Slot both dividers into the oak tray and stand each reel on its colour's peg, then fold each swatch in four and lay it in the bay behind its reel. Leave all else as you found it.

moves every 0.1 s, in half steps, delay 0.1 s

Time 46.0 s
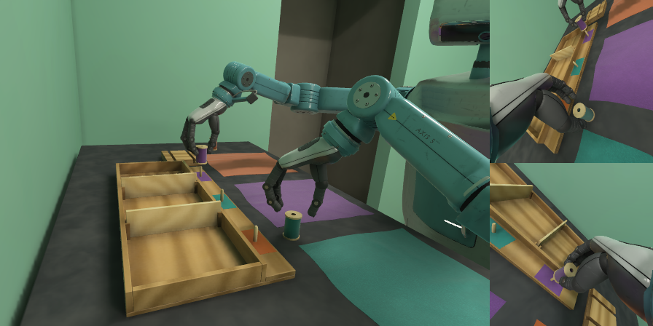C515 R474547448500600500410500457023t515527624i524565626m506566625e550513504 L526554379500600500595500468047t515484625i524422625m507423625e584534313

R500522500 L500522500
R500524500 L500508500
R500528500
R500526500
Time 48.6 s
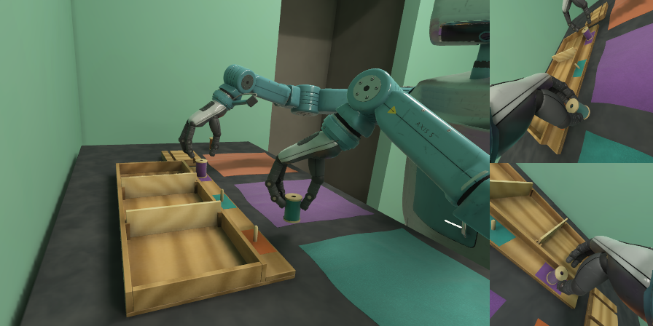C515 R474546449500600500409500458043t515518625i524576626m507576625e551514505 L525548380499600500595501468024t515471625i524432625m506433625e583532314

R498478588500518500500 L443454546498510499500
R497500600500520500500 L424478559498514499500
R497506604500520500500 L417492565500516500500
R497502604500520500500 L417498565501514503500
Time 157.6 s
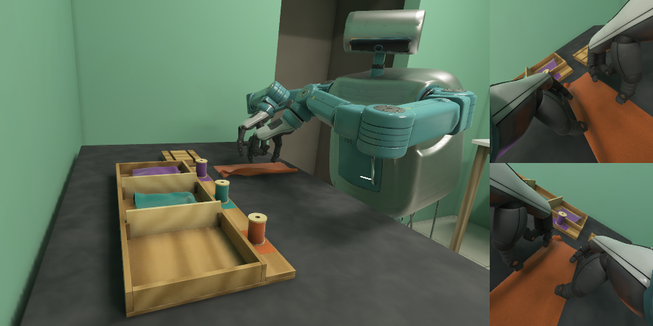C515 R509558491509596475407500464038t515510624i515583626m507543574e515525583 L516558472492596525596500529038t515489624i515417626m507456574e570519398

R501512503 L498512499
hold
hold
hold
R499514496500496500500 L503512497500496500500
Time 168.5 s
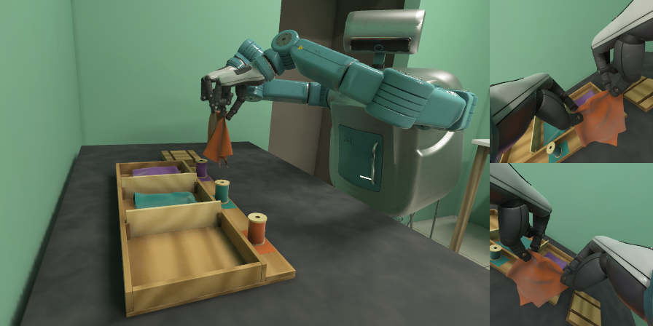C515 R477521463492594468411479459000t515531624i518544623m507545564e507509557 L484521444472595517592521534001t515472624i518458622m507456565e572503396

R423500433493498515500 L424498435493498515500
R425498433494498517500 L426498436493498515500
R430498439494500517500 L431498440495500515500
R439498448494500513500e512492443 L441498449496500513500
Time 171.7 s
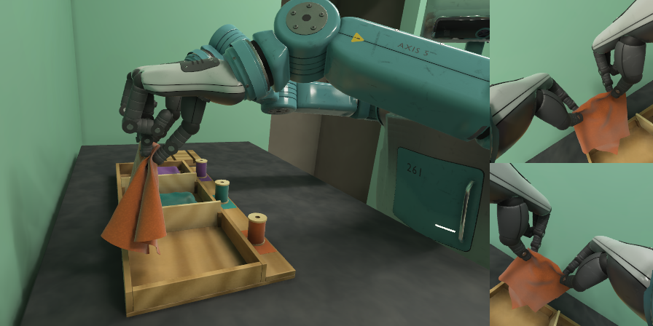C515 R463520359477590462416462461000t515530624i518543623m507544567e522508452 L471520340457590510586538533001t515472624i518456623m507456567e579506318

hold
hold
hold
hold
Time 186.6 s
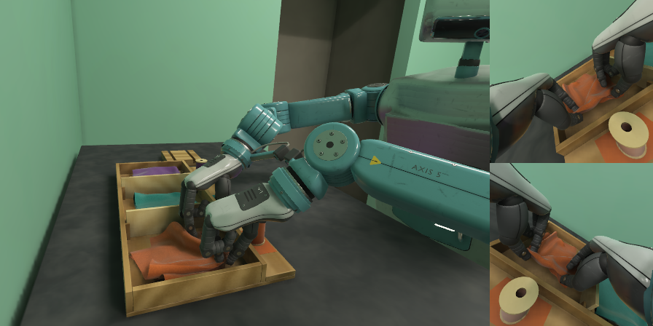C515 R486562368498596471410486458008t515530624i515564626m507544574e521525465 L494562349478596519592514535000t515472624i518456623m507456567e589527309

R502490501
R508476502
R507456504
R501438503
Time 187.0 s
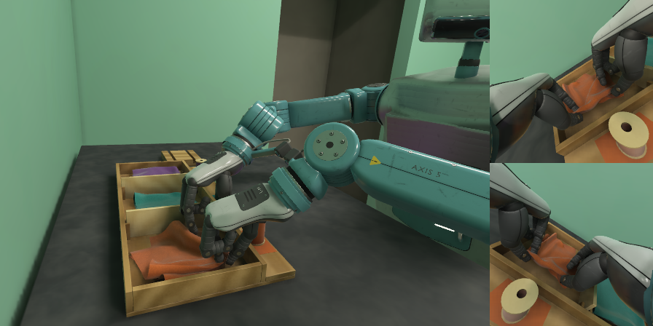C515 R486560368498596471410486458008t515530624i515563626m507544574e521524465 L494562349478596519592514535000t515472624i518456623m507456567e589527309

R482442490499498504500e495464490
R455464470498494514500
R433484459498492520500
R427496453499492523500
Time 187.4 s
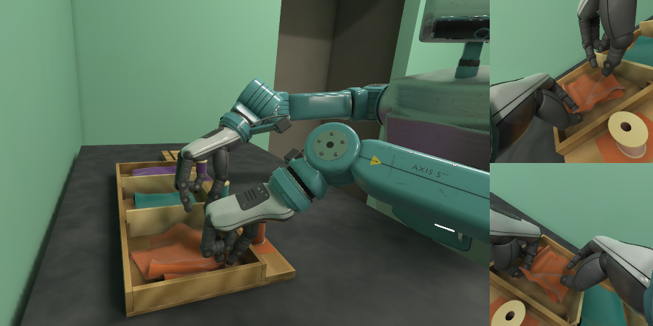C515 R482549366495595470412481457008t515530624i515563626m507544574e520518463 L494562349478596519592514535000t515472624i518456623m507456567e589527308

R432500457497492522500
R442502464498494520500
R459502476498496514500
hold
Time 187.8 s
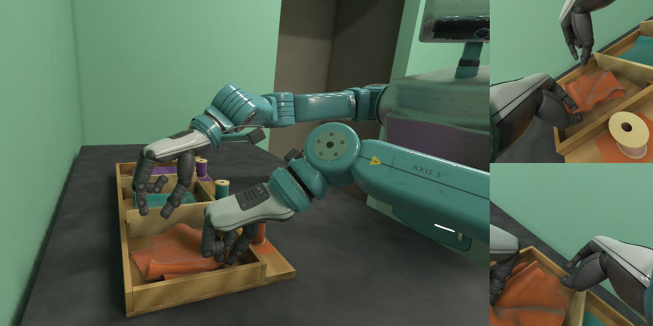C515 R467548357482593468418468452008t515530624i515563626m507544574e522518452 L494562349478596519592514535000t515472624i518456623m507456567e589527308

R497500497
hold
hold
Rt504502500i500503500m499500501
Rt527512497i499525500m499502517
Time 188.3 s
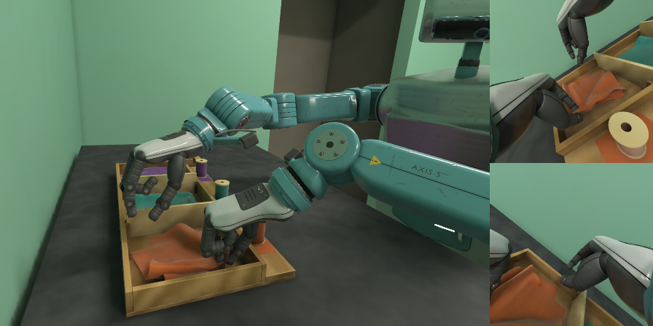C515 R465548355480592467420466452008t515530624i515563626m507544574e523518450 L494562349478596519592514535000t515472624i518456623m507456567e589527308

Rt545531485i503553492m497526545
Rt545547469i507567477m496578544
Rt521555458i509550475m498599514
Rt498546462i509527481m501581482
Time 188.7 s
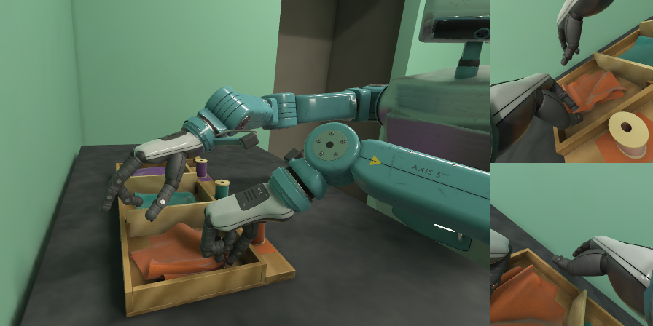C515 R465548355480592467420466452020t560557611i518614619m503572621e523518450 L494562349478596519592514535000t515472624i518456623m507456567e589527308

Rt487529476i506511490
Rt492510491i502501500m501511490
Rt496495505i494478518m500480513
Rt495479513i490445529m500431520
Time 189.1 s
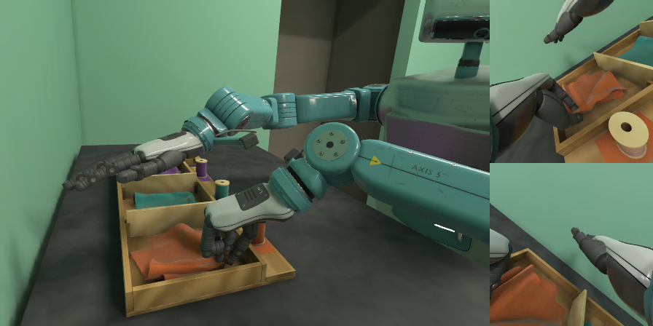C515 R465548355480592467420466452028t559603573i526641599m504652604e523518451 L494562349478596519592514535000t515472624i518456623m507456567e589527308

Rt485465514i492421522m501401488
Rt472457504i497431507m502422458
Rt472462495i501460497m501462453
Rt479475494
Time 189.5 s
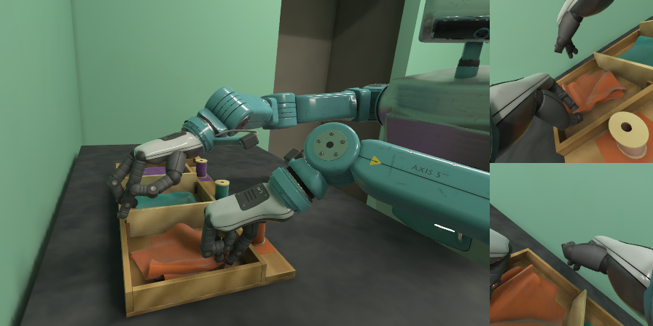C515 R465548355480592467420466452000t543571588i516564628m505552600e523518451 L494562349478596519592514535000t515472624i518456623m507456567e589527308

Rt491489496i500495499m501498491
Rt496497498
R498512499t497497498i500496499
R497532497i500501500
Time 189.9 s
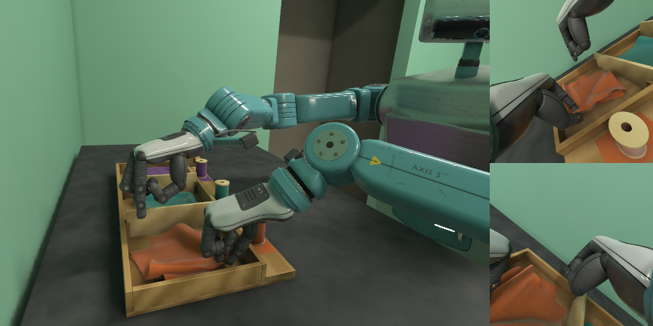C515 R465548355480592467420466452000t523547581i517549625m506544575e523518451 L494562349478596519592514535000t515472624i518456623m507456567e589527308

R497548495i500499500e504518493
R497554495e507520492
R497548495e507520492
R499536496
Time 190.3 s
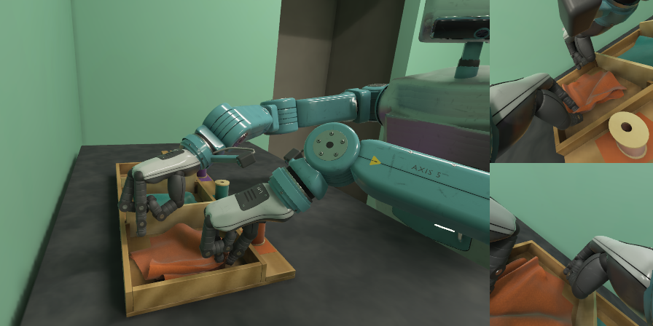C515 R464557355480592467420466452000t521544580i517547624m506544574e524522449 L494562349478596519592514535000t515472624i518456623m507456567e589527308

R501524498
R500520500
R499514502
hold
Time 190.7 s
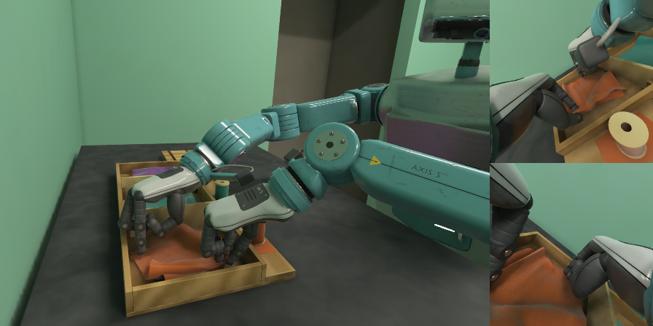C515 R464564354480592467420466452000t521544580i517547624m506544574e525525448 L494562349478596519592514535000t515472624i518456623m507456567e589527308

R499502504502500501500
R499502508503502503500
R499502515505502504500
R499502516506502502500
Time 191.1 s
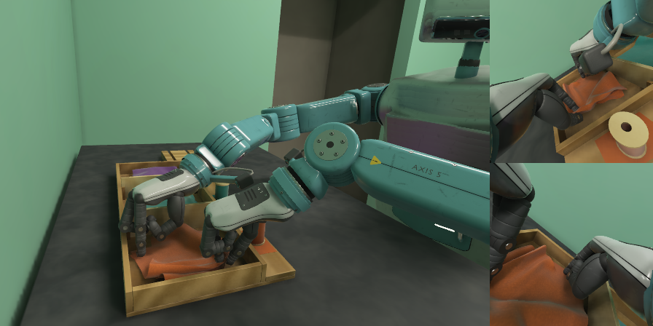C515 R464564355479593468420465452000t521544580i517548624m506544574e525526449 L494562349478596519592514535000t515472624i518456623m507456567e589527308

R499500516506502502500
R501500515505502504500
R501502515503502503500i500501500
R499502516504502501500
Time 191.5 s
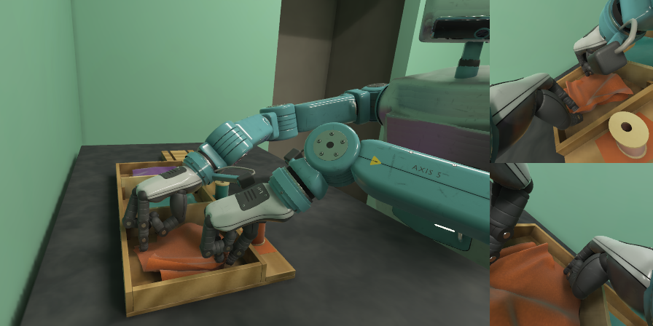C515 R464564359476593472420465451000t521544580i517548624m506544574e524525452 L494562349478596519592514535000t515472624i518456623m507456567e589527308

R499498515506502502500
R500494513
R500484506503502503500
R500468500i500499500
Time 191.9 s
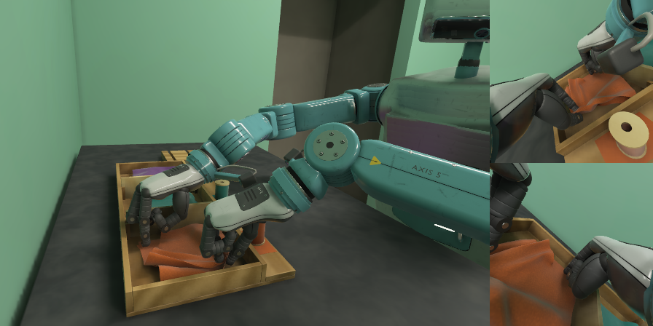C515 R464564362475594475420466451000t521544580i517549624m506544574e523525454 L494562349478596519592514535000t515472624i518456623m507456567e589527308

R506452496497498497500
R508440496492496493500i500499500
R509436497490496492500e493468515
R509438497489496494500
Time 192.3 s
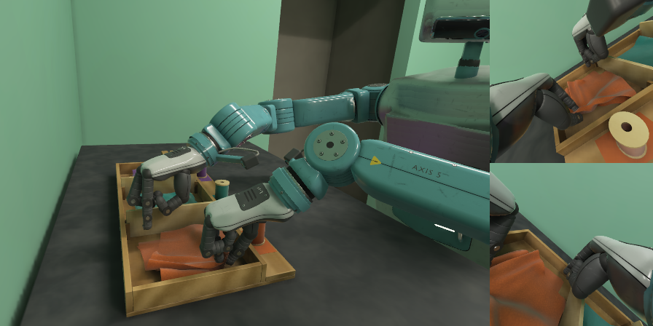C515 R465555362476593473419466452000t521544580i517548625m506544574e522521455 L494562349478596519592514535000t515472624i518456623m507456567e589527308

R507454498493496496500
R503478499
R500494500498500499500
hold
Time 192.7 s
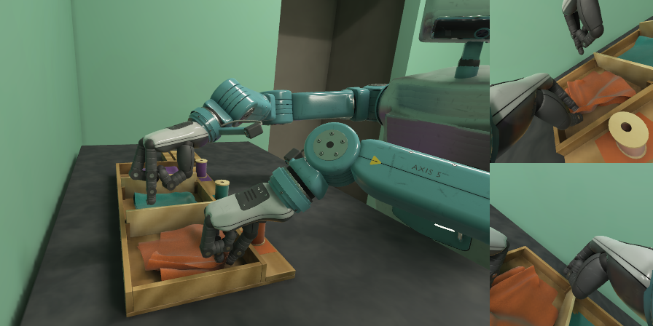C515 R467545361480593468420466451000t521544580i517548625m506544574e521517457 L494562349478596519592514535000t515472624i518456623m507456567e589527308

hold
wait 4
Li500499500
Li498491502m500500503
Lt500498500i497483502m500500506
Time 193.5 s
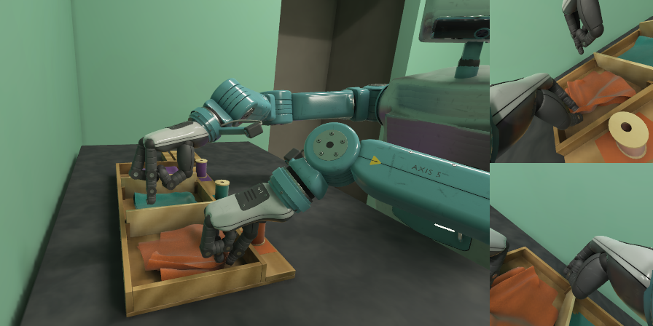C515 R467545361480592467420465452000t521544580i517548625m506544574e521517457 L494562349478596519592514535000t515472624i518456623m507456567e589527308

Li498483502m500500506
hold
hold
R502494520 L504486501
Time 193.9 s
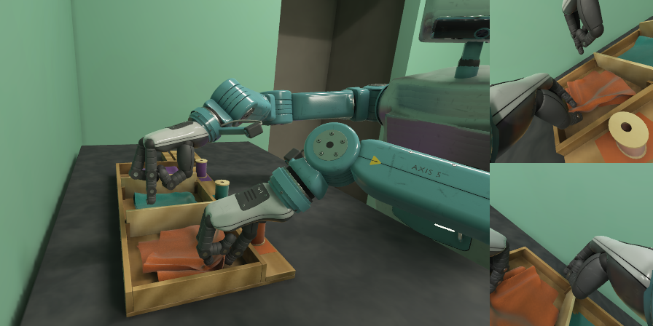C515 R467545361480592467420465452000t521544580i517548625m506544574e521517457 L494562349478596519592514535007t515470624i516439625m507456574e589527308

R506486552 L509466505
R510480583 L503444509500498500500t500506500i499494500e492466499
R512476597 L489428513503494499500t500508500i499491500
R512474603e502486604 L465442522509486499500
